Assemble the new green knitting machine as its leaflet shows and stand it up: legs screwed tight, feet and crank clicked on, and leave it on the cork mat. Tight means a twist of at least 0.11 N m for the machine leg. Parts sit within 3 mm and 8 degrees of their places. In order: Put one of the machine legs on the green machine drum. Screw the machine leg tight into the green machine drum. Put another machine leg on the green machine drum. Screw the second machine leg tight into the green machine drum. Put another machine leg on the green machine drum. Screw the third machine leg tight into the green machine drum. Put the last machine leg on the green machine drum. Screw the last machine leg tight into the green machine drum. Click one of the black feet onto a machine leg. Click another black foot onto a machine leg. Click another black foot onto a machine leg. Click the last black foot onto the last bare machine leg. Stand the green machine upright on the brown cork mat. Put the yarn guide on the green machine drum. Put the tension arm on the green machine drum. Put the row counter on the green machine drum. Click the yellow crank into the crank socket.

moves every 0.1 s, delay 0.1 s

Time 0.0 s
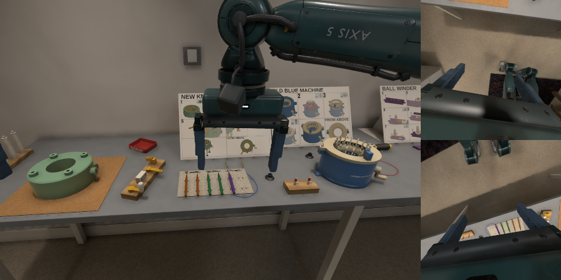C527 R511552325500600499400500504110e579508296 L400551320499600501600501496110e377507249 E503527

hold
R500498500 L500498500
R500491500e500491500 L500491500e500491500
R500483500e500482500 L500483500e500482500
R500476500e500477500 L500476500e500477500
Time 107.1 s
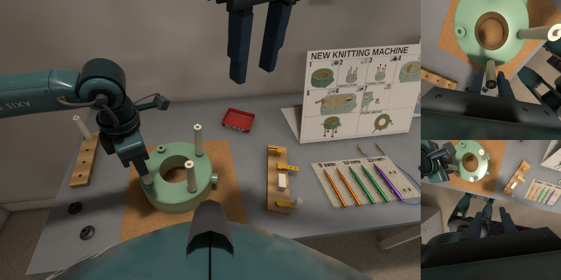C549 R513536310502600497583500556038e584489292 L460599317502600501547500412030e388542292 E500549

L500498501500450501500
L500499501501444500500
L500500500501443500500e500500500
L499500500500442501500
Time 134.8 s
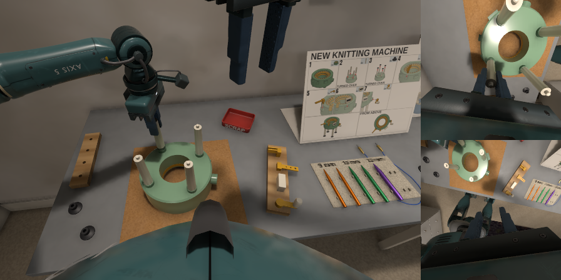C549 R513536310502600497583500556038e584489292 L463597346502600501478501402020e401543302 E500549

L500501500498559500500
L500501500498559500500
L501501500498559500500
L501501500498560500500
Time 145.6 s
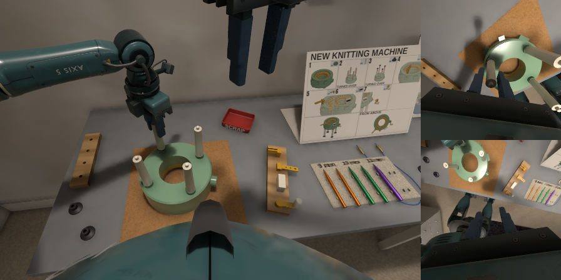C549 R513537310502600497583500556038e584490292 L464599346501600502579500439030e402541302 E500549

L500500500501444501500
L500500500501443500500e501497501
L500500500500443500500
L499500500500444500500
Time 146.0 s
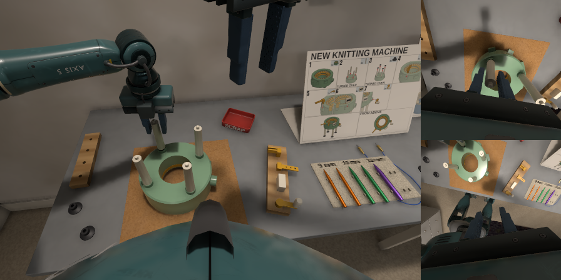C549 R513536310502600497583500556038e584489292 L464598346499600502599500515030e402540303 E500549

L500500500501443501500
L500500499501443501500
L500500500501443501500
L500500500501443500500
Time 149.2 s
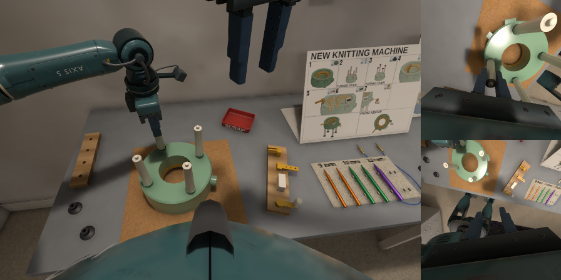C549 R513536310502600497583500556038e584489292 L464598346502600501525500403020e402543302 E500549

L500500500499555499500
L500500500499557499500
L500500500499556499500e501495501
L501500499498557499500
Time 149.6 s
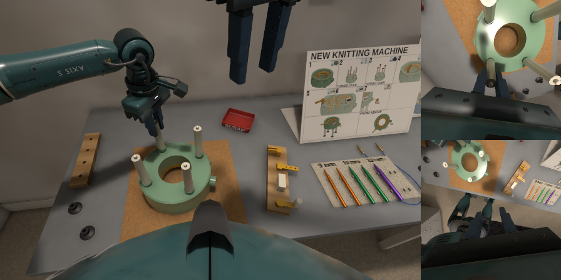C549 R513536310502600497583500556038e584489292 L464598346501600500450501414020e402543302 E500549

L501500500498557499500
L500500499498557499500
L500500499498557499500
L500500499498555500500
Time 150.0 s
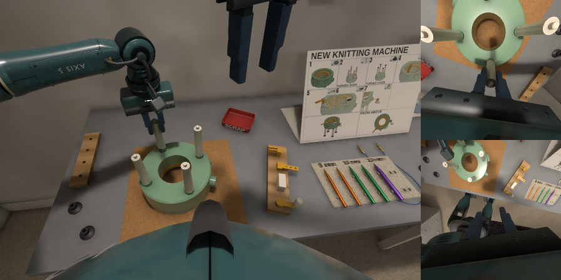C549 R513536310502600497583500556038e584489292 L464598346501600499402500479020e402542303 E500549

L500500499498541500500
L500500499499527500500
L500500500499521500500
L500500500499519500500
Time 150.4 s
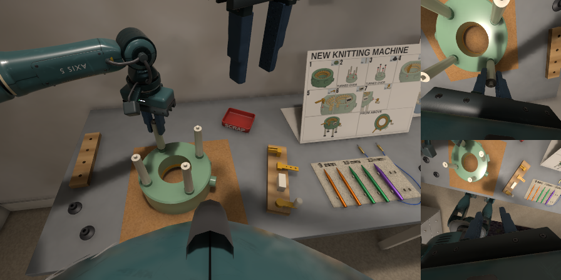C549 R513536310502600497583500556038e584489292 L464598346500600499406500533020e403542303 E500549

L500500500499519500500
L500500500499521500500
L500500500499534500500
L500500500498548500500
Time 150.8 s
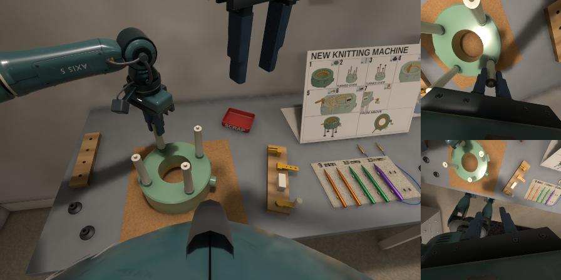C549 R513536310502600497583500556038e584489292 L463598346499600499421500561020e403542303 E500549

L500500500498555500500
L500500500498556500500e500496500
L500500499498556499500
L500500499498557500500
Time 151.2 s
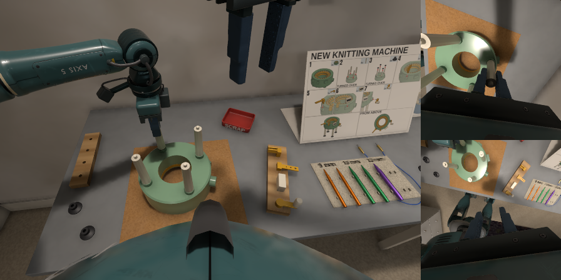C549 R513536310502600497583500556038e584490292 L463599346498600501488499599020e403542303 E500549

L500500499498558500500
L500500499498557500500
L500500500498556500500
L500500500498556500500
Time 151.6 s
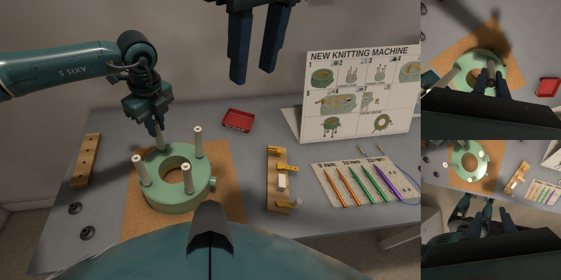C549 R513537310502600497583500556038e584489292 L463599346498600503565499576020e402541303 E500549

L500500500498557500500
L500500500498557500500
L500500499498557500500e501495501
L500500499498557501500
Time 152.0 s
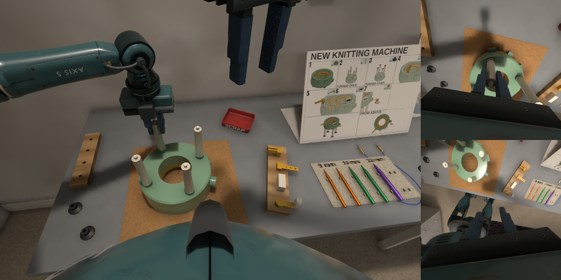C549 R513537310502600497583500556038e584489292 L464599346501600503600499503020e402541302 E500549

L500500499498558501500
L500500500498553500500
L500500500499534500500
hold
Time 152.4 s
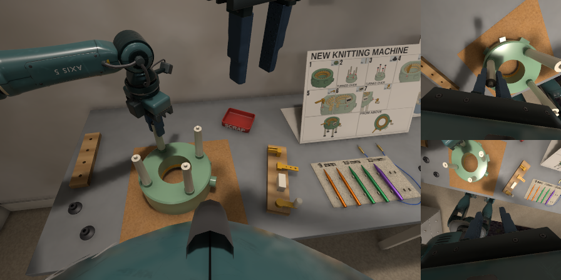C549 R513536310502600497583500556038e584489292 L464599346502600502573500432020e401540302 E500549

hold
hold
L500500500499500501510
hold
hold
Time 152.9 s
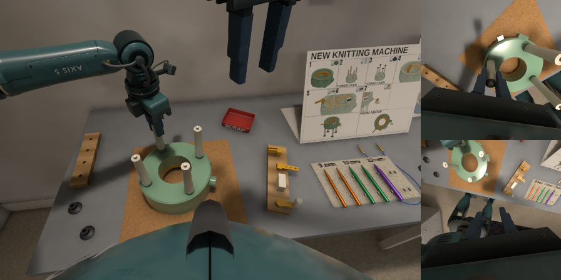C549 R513536310502600497583500556038e584489292 L464599346502600502570500428020e402540302 E500549

hold
L500500500500487500500
L500500500501464500500
L499500500501447501500
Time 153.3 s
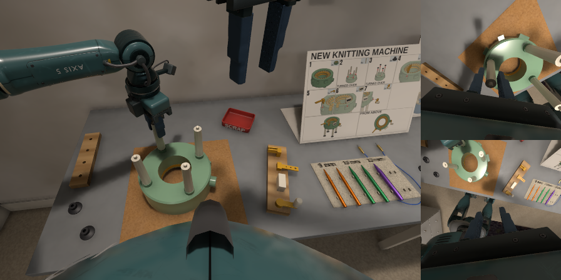C549 R513536310502600497583500556038e584489292 L464599346501600502574500433030e402540303 E500549

L499500500500441501500
L500500500501441500500
L500500500501441500500
L500500499501441501500e503498502
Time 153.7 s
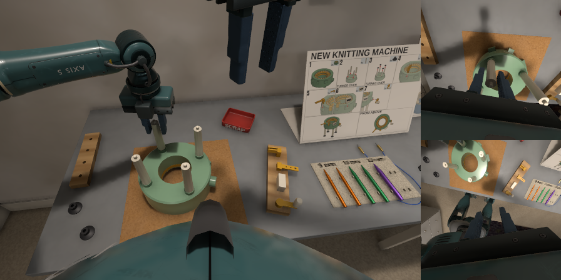C549 R513536310502600497583500556038e584489292 L463599346500600502600500508030e402541303 E500549

L500500500500440501500
L500500500501441500500
L500500500501440500500
L500500499501440501500
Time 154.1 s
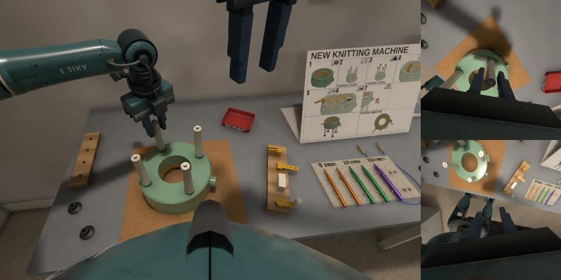C549 R513536310502600497583500556038e584489292 L463599346498600501558500581030e403541303 E500549

L500500499500441501500
L500500500500454500500
L500500500500476500500
hold
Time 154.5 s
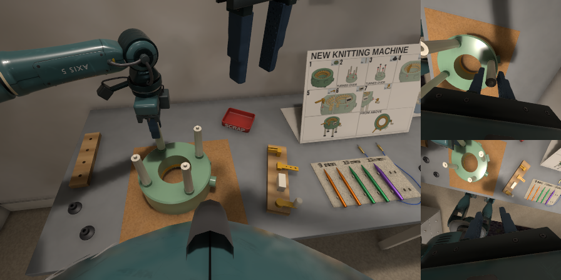C549 R513536310502600497583500556038e584489292 L463599346498600499482501598030e403542303 E500549

hold
L500500500500500500482
hold
hold
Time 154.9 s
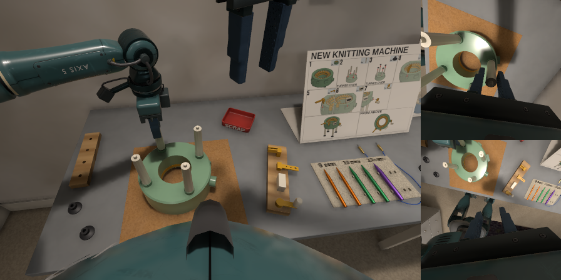C549 R513536310502600497583500556038e584489292 L463599346498600499476501597023e403542303 E500549

hold
L500500500500504500500
L500500500500520500500
L500501500500538500500
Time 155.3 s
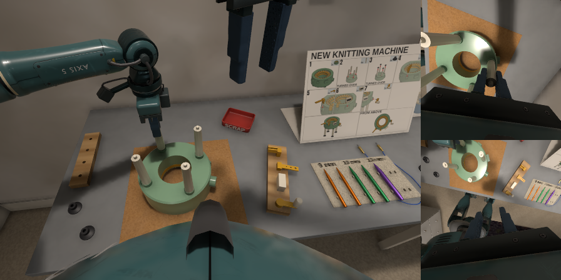C549 R513536310502600497583500556038e584489292 L463599346498600499478500598020e403542303 E500549

L500501500499547499500e498496499
L500501500499549499500
L500502500499549499500
L500502500499548499500
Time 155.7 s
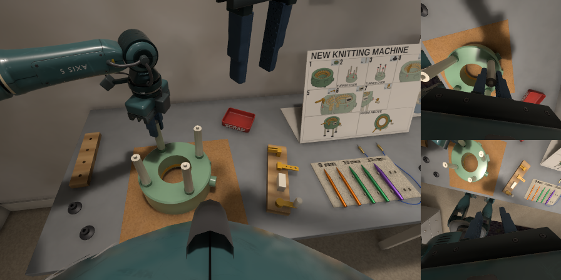C549 R513536310502600497583500556038e584489292 L463599346498600501539500592020e403540303 E500549

L500502500498538499500
L500502500498528500500
L500502500498522500500
L500502500498521500500
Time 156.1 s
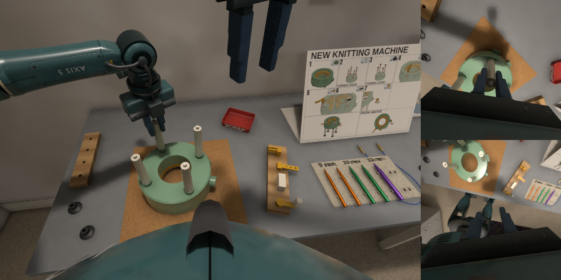C549 R513536310502600497583500556038e584489292 L463599346499600503582499557020e402540303 E500549

L500502500498521500500
L500502500498520500500
L500501499498513500500
hold
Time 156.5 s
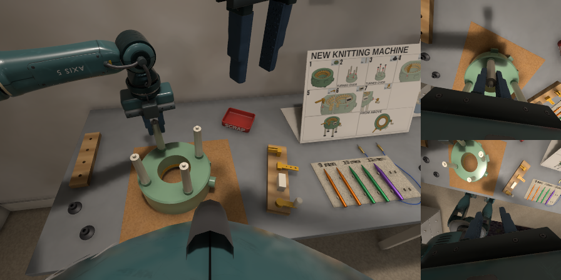C549 R513536310502600497583500556038e584489292 L463599346499600503595500530020e402541303 E500549

hold
hold
L500501499499500500519
hold
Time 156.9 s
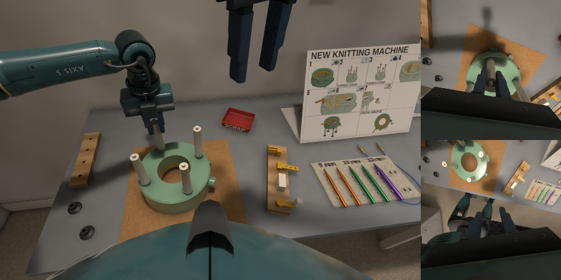C549 R513536310502600497583500556038e584489292 L463599346500600503597500526020e402541302 E500549

hold
hold
L501492501
L500479501
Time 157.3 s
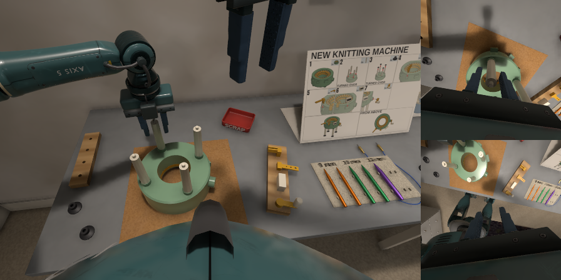C549 R513536310502600497583500556038e584489292 L463599346500600502597500526039e402541303 E500549

L500468501
L500464500
L500461501
L500458501e504477501
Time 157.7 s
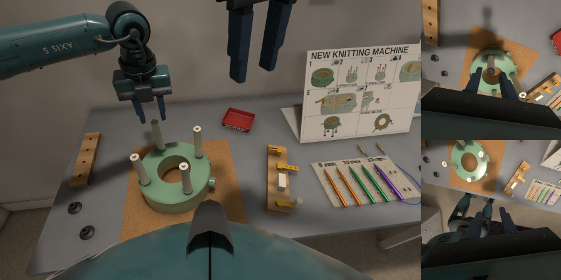C549 R513536310502600497583500556038e584489292 L463586346500600502597500526039e402536303 E500549

L500466500
L500483500
L500497500
hold
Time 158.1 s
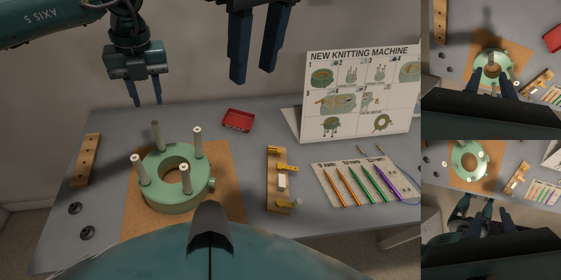C549 R513536310502600497583500556038e584489292 L463575346500600502597500526039e403529303 E500549

hold
B500498505
B500492519
B501484538
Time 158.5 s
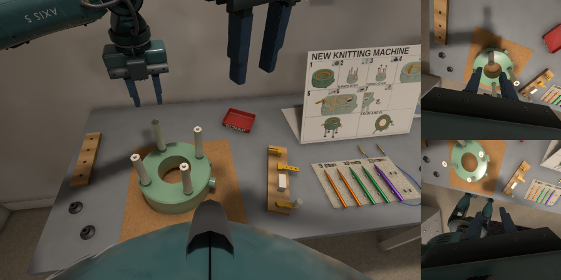C549 R513536310502600497583500556038e584489292 L464575346500600502597500526039e403529303 E500549

B502479550
B502479551
B501483541
B500491522
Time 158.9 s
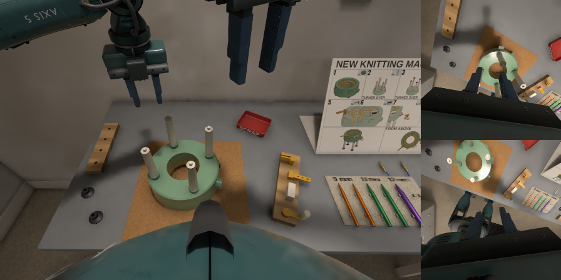C549 R513536310502600497583500556038e584489291 L463575346500600502597500526039e403529304 E500549

hold
hold
hold
hold
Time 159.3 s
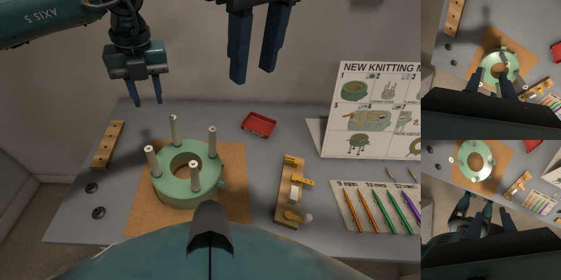C549 R513536310502600497583500556038e584489292 L463575346500600502597500526039e403529302 E500549

hold
L487513488500498500500
L474525477500496500500
L467531471499496500500
L469530471499496500500
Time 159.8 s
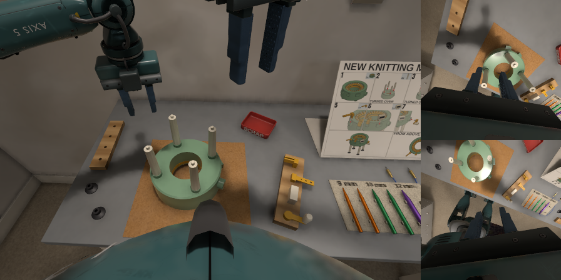C549 R513536310502600497583500556038e584489292 L458580341499600502596500529039e396532299 E500549

L469531471499495500500
L469531471499495499500
L469531471499496500500
L469530472499496500500
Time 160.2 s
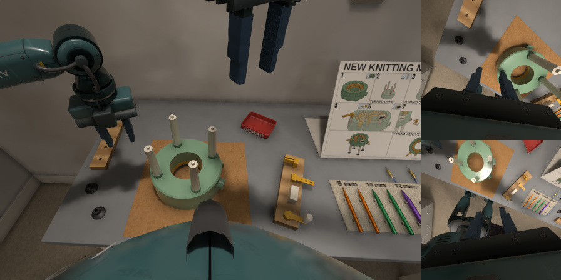C549 R513536310502600497583500556038e584489292 L445593329500600501594499535039e383538286 E500549

L469530472499496500500
L469530471500495500500
L469531471500495500500
L470531472499496500500
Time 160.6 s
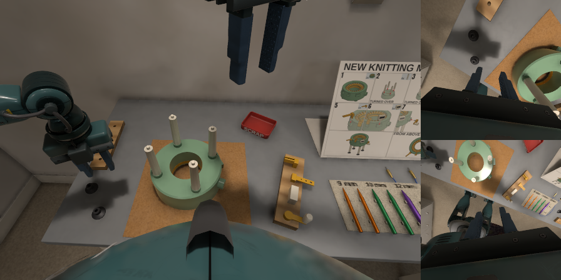C549 R513536310502600497583500556038e584489292 L432606317500600501591500541039e373542271 E500549

L475531477499497500500
L482531482500497500500
L489532490
L495530496
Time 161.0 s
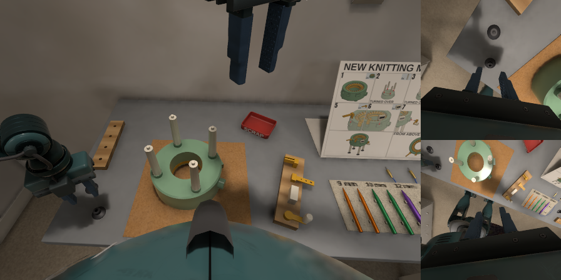C549 R513536310502600497583500556038e584489292 L422620307500600500589500546039e369544259 E500549

L499518499
L500506500
hold
hold
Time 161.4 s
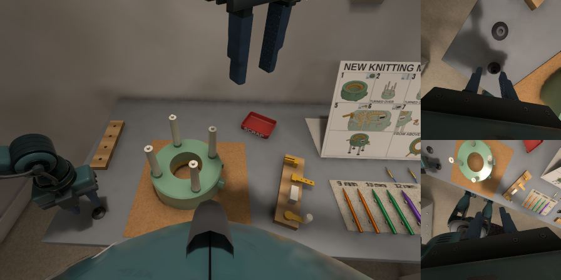C549 R513536310502600497583500556038e584489292 L420628306500600500589500546039e369546259 E500549

L506507500500500500497
L510514500e505504513
L507517500
L503516501500500500500
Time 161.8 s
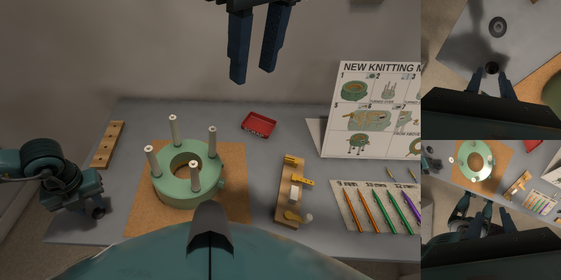C549 R513536310502600497583500556038e584489292 L423632306500600500589500546036e370547261 E500549

L500511499
hold
hold
L500500500500500500474
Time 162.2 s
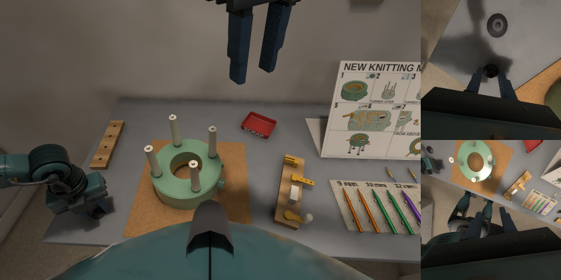C549 R513536310502600497583500556038e584489292 L423635306500600500589500546036e371549263 E500549

hold
hold
hold
hold
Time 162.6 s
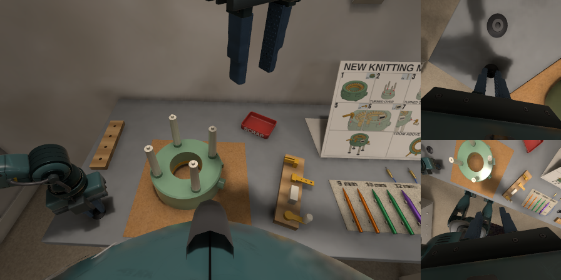C549 R513536310502600497583500556038e584489292 L423635306500600500589500546017e371549263 E500549

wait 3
R498510499500498513503 L502482500
R497519499500497526505 L507465500500499498500
R499523498501496532500 L523460501500497488500
R498522498501496533503 L539463501499495477500
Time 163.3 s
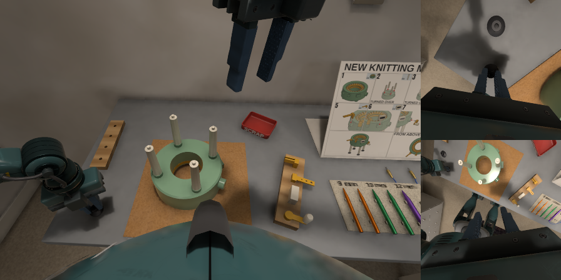C549 R512540310484599497580515558043e593496292 L424628306501600500588499547017e370547262 E500549

R496521498502497532500 L547462501498494470500
R497520499502497532500e545547478 L551460501498494468500
R499518498503497532500 L552460500498494469500
R499518498503497532505 L551459501497494469500
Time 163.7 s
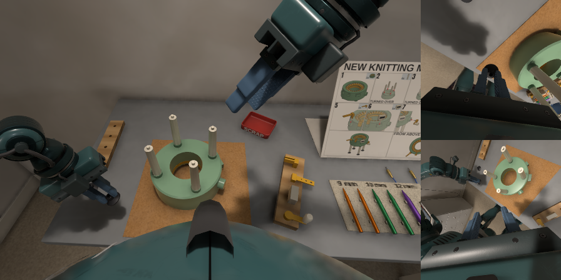C549 R511550309441581497562548562046e614516286 L443612306539592500578467553017e368544257 E500549

R499518498503497532500 L550458501496495469500
R500517499503498532500 L550458501496495469500
R501516499504499530500 L546461501496496471500
R501516499504499527500 L541464501496497473500e503504510
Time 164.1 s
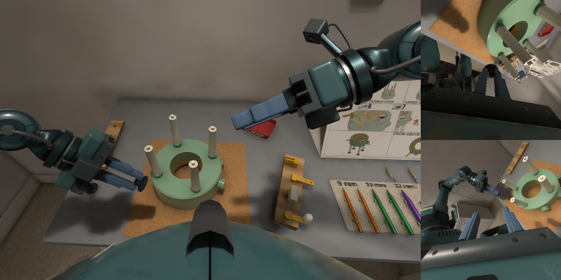C549 R510557308411545497532568566051e626536274 L464594307574567501553440560017e368544257 E500549

R498515499504500525504 L541463501495497473500
R494511500504500525500 L544458501495497471500
R488507500503500520500 L546456500494498470500
R480504499 L546455500494498469500
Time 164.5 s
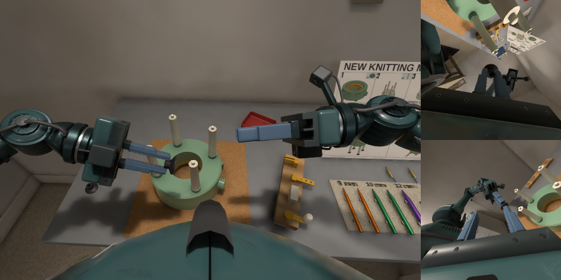C549 R510563307400509498505571570055e627553268 L482577307595533501524429566017e370548263 E500549

R480502499 L536464501495499475500
R490500499500500500500 L516483501497499487500
hold
hold
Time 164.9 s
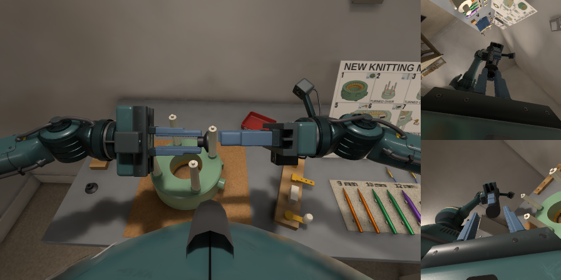C549 R503564307400500498499571571055e624559272 L496564307600500501500429571017e376559269 E500549

R500500500
R495502500500500500492
R487506498
R482506497
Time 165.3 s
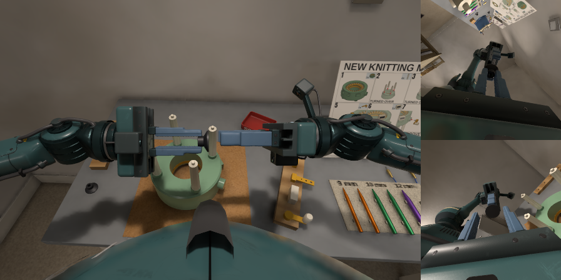C549 R503564307400500499499571571049e623560272 L495564307600500501499430571017e376560269 E500549

R481504498 L500500500
R486501499
hold
R499500500
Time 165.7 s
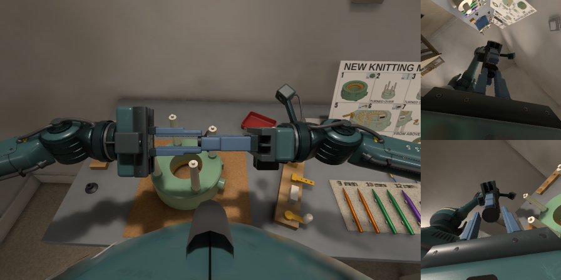C549 R495566306400500498499571571047e619563277 L496564307600500501499430571017e376560269 E500549

hold
R500500500500500500479
hold
hold
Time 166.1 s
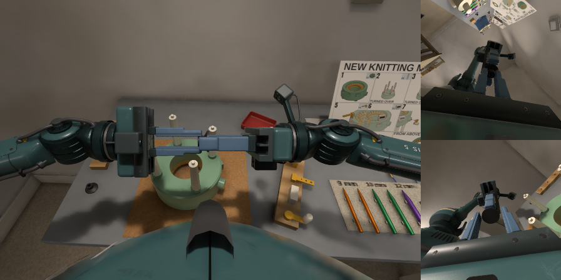C549 R495566306400500498499571571041e619563278 L496564307600500501499430571017e376560269 E500549

hold
hold
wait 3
L500500500500500500514
hold
